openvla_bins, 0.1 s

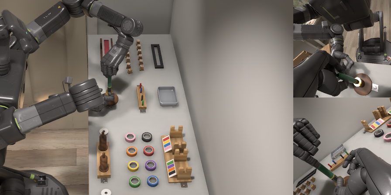R -168 -26 1877, 42 -38 83, 89 35 -29, 15, tips 17 26 106, 18 68 108, 6 44 74, -10 40 66, -21 39 60. L -154 -96 1856, -7 73 68, 69 -46 56, 3, tips 14 -32 124, 18 -57 125, 7 -44 72, -10 -40 63, -21 -39 57. Base. Camera 1343, 6 -73 -68

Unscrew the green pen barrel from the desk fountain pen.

128 128 128 128 128 128 38 128 128 128 128 128 128 128 128 128 128 128 128 128 128 128 128 128 128 130 99 101 0 128 128 128 128 128 128 128 128 128 128 128 128 128 128 127 128 128 128
